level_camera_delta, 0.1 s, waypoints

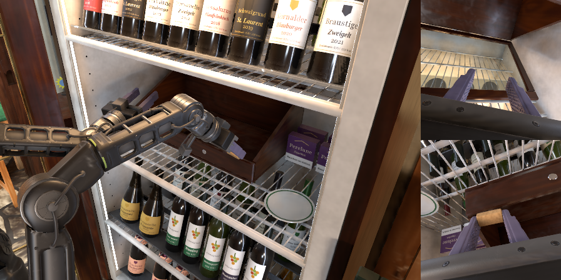R 76 500 803, 50 71 49, -70 0 71, 43. L -203 386 953, 40 -17 90, -91 0 41, 59. Camera 1808, 1 50 87, 100 -1 0

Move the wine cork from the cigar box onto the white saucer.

R517503475499499500493 L499500501500500499500
